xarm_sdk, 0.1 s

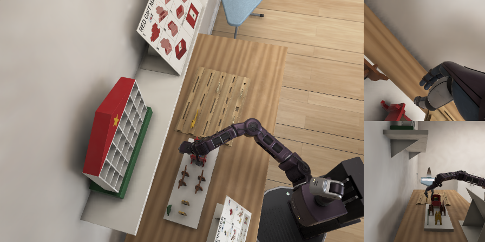R 566 -453 138, -6 -13 -99, 86 -51 2, 22, tips 12 22 105, 18 57 105, 4 57 105, -10 58 103, -23 59 92. Base. Camera 613 135 1794, -4 -43 -90, -96 26 -8
arm.set_servo_cartesian([566.0, -453.0, 138.1, 179.0, 8.0, 59.1])
arm.set_gripper_position(236)
arm.move_thumb(12.1, 21.9, 104.8)
arm.move_index(17.8, 56.9, 105.4)
arm.move_middle(3.8, 56.8, 105.0)
arm.move_ring(-10.5, 58.0, 102.6)
arm.move_little(-23.3, 59.2, 91.5)
base.move(0.0, 0.0, 0.0)

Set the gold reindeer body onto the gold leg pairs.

arm.set_servo_cartesian([535.7, -515.4, 143.9, 179.4, 6.0, 58.1])
arm.set_gripper_position(234)
arm.move_thumb(12.2, 21.9, 104.8)
arm.move_index(17.4, 57.2, 105.4)
arm.move_middle(3.7, 57.0, 104.5)
arm.move_ring(-10.4, 58.5, 102.6)
arm.move_little(-23.2, 59.8, 91.8)
